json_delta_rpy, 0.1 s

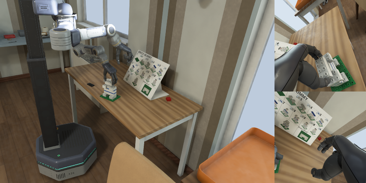R 403 -341 324, 0 0 -100, 99 10 0, 53, tips 15 13 124, 24 81 125, 6 81 125, -10 40 66, -21 39 60. L 347 -206 127, 0 0 -100, -55 83 0, 58, tips 16 -10 125, 23 -84 125, 7 -83 125, -10 -42 56, -22 -42 51. Base. Camera -34 -1512 765, 38 80 -46, 92 -40 6

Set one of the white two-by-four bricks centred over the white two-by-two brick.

{"left": {"position": {"x": 0.8, "y": -0.8, "z": -0.9}, "rotation": {"roll": -0.4, "pitch": 0.2, "yaw": 0.0}, "grip": 0.45}}
